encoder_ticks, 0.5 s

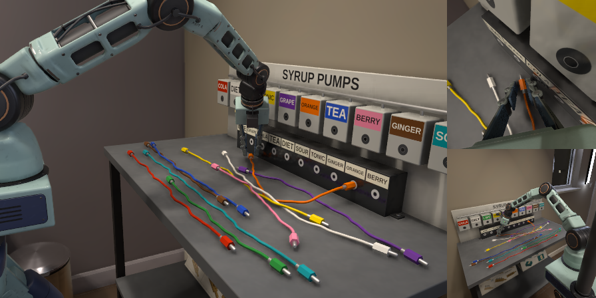R joints 16 55 38 77 -13 37 -49, 697 169 898, 26 39 -88, 87 -50 4, 24. Torso joints 336. Base. Camera 60 -817 1221, 46 85 -27, 88 -47 2
2235,2670,2477,2927,1899,2467,1493,24,336,0,0,2048

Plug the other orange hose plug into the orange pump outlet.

2235,2703,2482,2894,1907,2494,1484,24,336,0,0,2048
